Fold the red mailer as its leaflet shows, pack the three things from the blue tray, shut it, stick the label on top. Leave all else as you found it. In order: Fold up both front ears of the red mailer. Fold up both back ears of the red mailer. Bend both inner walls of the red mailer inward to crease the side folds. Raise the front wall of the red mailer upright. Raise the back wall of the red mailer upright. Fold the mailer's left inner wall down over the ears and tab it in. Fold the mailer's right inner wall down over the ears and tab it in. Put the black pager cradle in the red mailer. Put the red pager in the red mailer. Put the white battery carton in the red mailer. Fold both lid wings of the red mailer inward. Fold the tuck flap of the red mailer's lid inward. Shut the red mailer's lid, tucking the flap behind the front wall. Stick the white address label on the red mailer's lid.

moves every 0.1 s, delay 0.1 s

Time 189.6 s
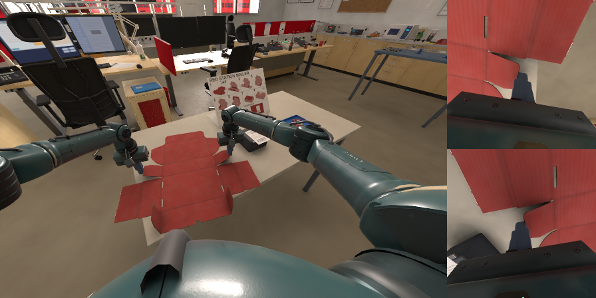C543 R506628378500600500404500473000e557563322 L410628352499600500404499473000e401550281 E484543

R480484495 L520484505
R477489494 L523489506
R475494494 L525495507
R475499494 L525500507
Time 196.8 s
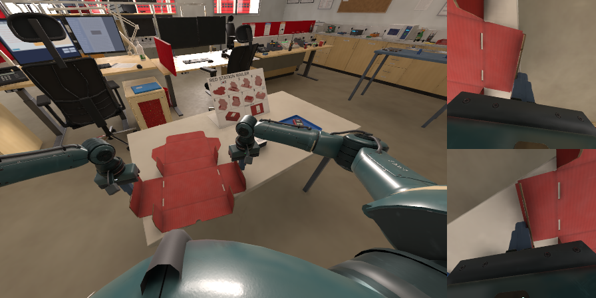C543 R519625352499600500404499473000e585565315 L414624324500600501404501473000e381541263 E484543

R499528502 L497540498
R494519502 L498541498
R492504499 L506509504
R495493497 L507494502e503494505
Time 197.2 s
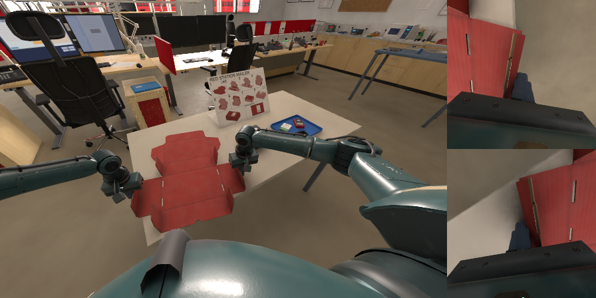C543 R520636352500600500404500473000e584568314 L413635323500600500404500473000e383546263 E484543

R495488498 L506488502
R491482498 L508482503
R488478497 L512478504
R483476496 L517476505
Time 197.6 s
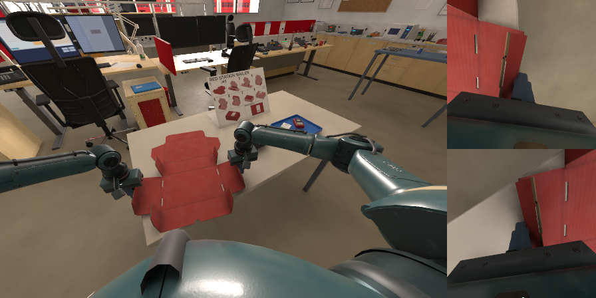C543 R518629352501600500404501474000e583567315 L414630323499600500404499473000e383543265 E484543

R479477495 L521476506
R475480494 L525479507
R473485493e485494507 L527484508
R470491492 L529491508
